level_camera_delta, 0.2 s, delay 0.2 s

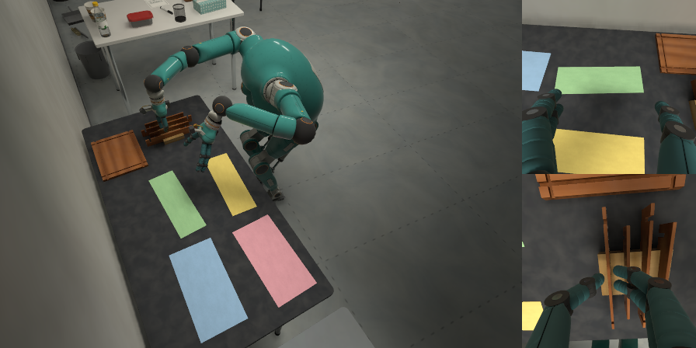R -403 1045 1101, 0 100 -1, -48 1 88, 12, tips 0 -15 145, 12 14 146, -12 14 146. L -222 942 837, -50 82 -29, -49 0 87, 126, tips 0 75 145, 12 -74 147, -12 -74 147. Base. Camera 1136, 3 78 62, 100 -4 0

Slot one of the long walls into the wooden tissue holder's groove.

R504533500500499500501t500500500i500500500m500500500
